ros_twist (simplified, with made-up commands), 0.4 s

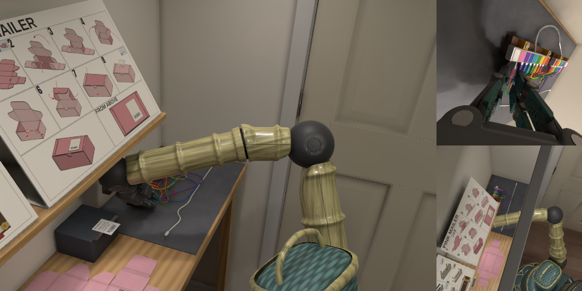R 691 -108 35, 26 -59 -77, 36 -68 64, 13. Base. Camera -118 454 763, 60 -64 -48, -70 -71 6

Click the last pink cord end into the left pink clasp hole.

twist: {linear: {x: -0.028, y: -0.014, z: -0.001}, angular: {x: 0.00, y: 0.00, z: 0.00}}
gripper: {position: 0.013}
cmd_vel: {linear: {x: 0.000, y: 0.000}, angular: {z: 0.000}}
